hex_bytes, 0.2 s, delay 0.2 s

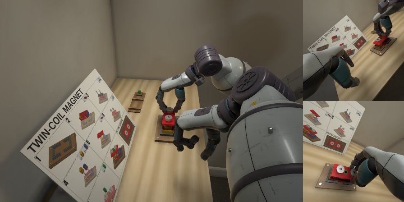R 80 479 697, -2 100 0, -92 -1 40, 24, tips 14 36 153, 35 78 154, 10 83 155. L 115 417 403, -1 100 0, 90 1 -43, 29, tips 22 -24 154, 22 -92 155, 9 -54 92. Base. Camera 570, 0 54 84, 100 0 0

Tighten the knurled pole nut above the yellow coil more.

8008008008107EA7C6B2E80C8198017FD7F28007F67D4802800800800800800800C0D800800800800800800800800800800800800
